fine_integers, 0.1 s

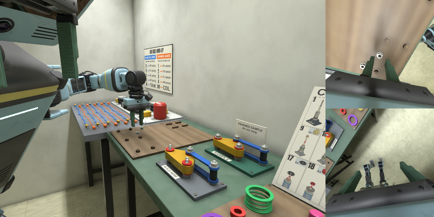R 398 -168 311, 0 0 -100, 0 -100 0, 110. L 355 478 53, 0 0 -100, -78 -63 0, 30. Base. Camera 558 -380 317, -9 97 -22, 100 9 -1
39808,-16839,31092,-31395,40,11,11000,35475,47827,5271,28299,-13587,-66,3035,0,0,0

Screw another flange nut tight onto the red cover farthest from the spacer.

39814,-16846,31064,-31397,49,9,11000,35475,47827,5171,28287,-13619,-59,3035,-15,8,1
